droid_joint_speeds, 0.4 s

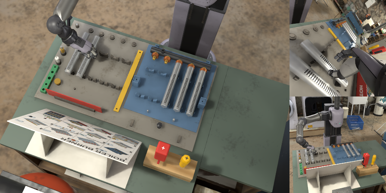R joints 91 73 77 68 -48 -84 -100, 453 -375 77, 0 0 -100, 0 100 0, 37, tips 12 14 104, 20 64 106, 5 64 105, -8 34 55. Torso joints 819. Base. Camera 1071 61 1344, -37 -11 -92, -33 94 3

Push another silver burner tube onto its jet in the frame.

[-0.12, -0.05, -0.06, -0.08, 0.06, 0.10, -0.13, 0.53, 0.000, 0.000, 0.000, 0.000, 0.000, 0.000, 0.000, 0.000, 0.000, 0.000, 0.000, 0.000, 0.000, 0.000, 0.000, 0.000]
